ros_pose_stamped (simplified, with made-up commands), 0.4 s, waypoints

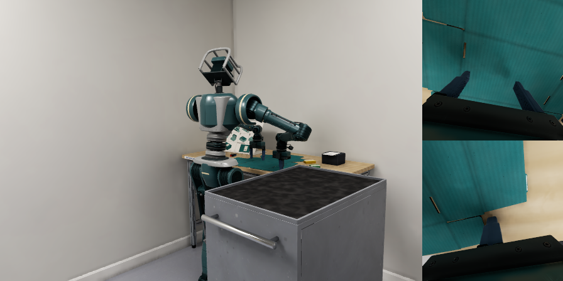R 351 -233 12, 0 1 -100, -1 -100 -1, 0. L 455 37 40, -1 0 -100, 0 -100 0, 96. Base. Camera -1515 -1424 533, 71 69 -14, 70 -72 -3
right_pose: {position: {x: 0.3508, y: -0.2335, z: 0.0120}, orientation: {x: -1.000, y: 0.003, z: 0.000, w: 0.003}}
right_gripper: {position: 0.0000}
left_pose: {position: {x: 0.4548, y: 0.0373, z: 0.0399}, orientation: {x: -1.000, y: 0.002, z: 0.003, w: 0.001}}
left_gripper: {position: 0.0963}
base: {forward: 0.0000, left: 0.0000, turn_left: 0.000}

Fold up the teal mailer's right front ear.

right_pose: {position: {x: 0.3509, y: -0.2336, z: 0.0072}, orientation: {x: -1.000, y: 0.000, z: 0.000, w: 0.000}}
left_pose: {position: {x: 0.4555, y: 0.0329, z: 0.0018}, orientation: {x: -1.000, y: -0.001, z: 0.000, w: 0.006}}
base: {forward: -0.0002, left: 0.0001, turn_left: 0.000}
